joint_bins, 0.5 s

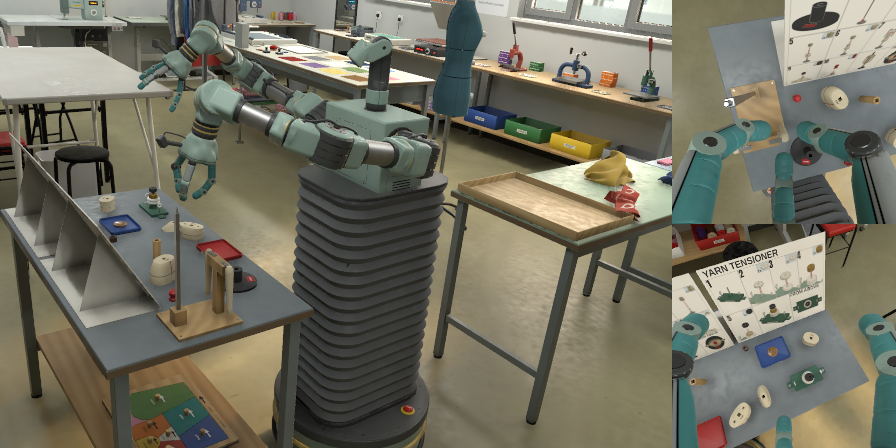R joints 149 80 -114 103 -138 109 -55, 471 -560 446, 63 -27 -73, -68 -65 -34, 142, tips 0 -82 147, 71 41 147, -71 41 147. L joints 103 14 -81 62 -124 111 -57, 640 48 335, 21 -16 -96, 31 -92 22, 29, tips 0 22 147, 20 -11 147, -20 -11 147. Torso joints 335. Base. Camera 1263 1394 882, -58 -72 -38, -80 60 8

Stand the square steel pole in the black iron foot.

128 128 128 128 128 128 128 255 128 128 128 128 128 128 128 128 128 133 116 108 80 126 139 111 57 128 128 128 128 128 128 128 128 128 128 128 128 128
